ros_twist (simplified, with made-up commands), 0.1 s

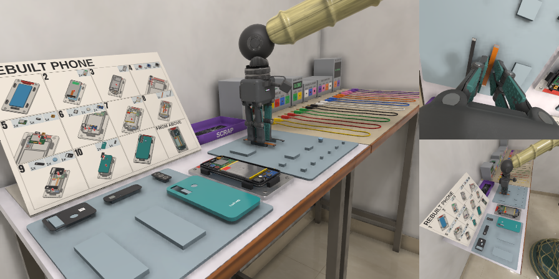R 794 -307 917, 0 0 -100, 3 100 0, 16. Camera 370 319 1140, 67 -69 -29, -73 -68 -7

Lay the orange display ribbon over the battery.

twist: {linear: {x: 0.004, y: 0.001, z: -0.027}, angular: {x: 0.00, y: 0.00, z: 0.00}}
gripper: {position: 0.016}
